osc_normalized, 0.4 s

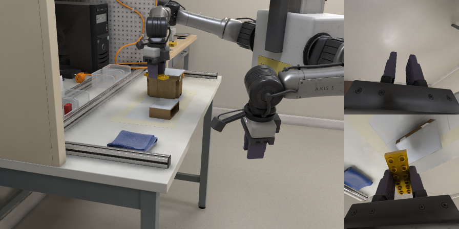R 480 -197 176, 0 0 -100, -88 -47 0, 31. L 485 425 139, -13 -21 -97, -32 -92 24, 22. Base. Camera 1013 1081 521, -40 -85 -34, -91 42 3

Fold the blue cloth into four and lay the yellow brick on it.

[0.391, 0.520, -0.149, -0.002, 0.005, 0.203, 0.47, 0.000, 0.000, 0.000, 0.000, 0.000, 0.000, 0.54, 0.000, 0.000, 0.000]
